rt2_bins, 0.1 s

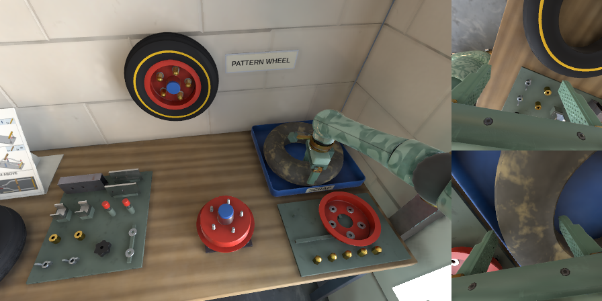R 533 -369 71, 1 0 -100, 97 -25 1, 87. L 317 554 200, -1 0 -100, 98 18 -1, 96. Base. Head -9 47. Camera 110 -11 676, 67 -10 -73, -15 -99 0

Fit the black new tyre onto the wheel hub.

0 127 128 141 128 128 128 54 128 128 128 128 128 128 32 128 128 128 128 128
